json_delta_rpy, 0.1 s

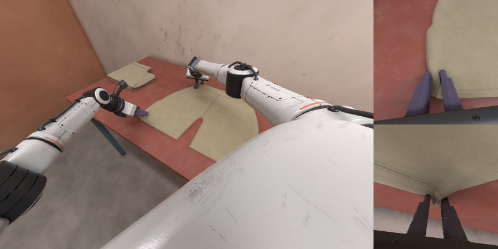R 713 -566 819, 41 -53 -74, 78 62 -1, 22. L 655 -129 819, 27 -54 -80, -89 -46 1, 19. Base. Head -35 50. Camera 132 -44 1291, 53 -37 -77, -57 -82 0

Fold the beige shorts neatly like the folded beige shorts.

{"left": {"grip": 0.17}}
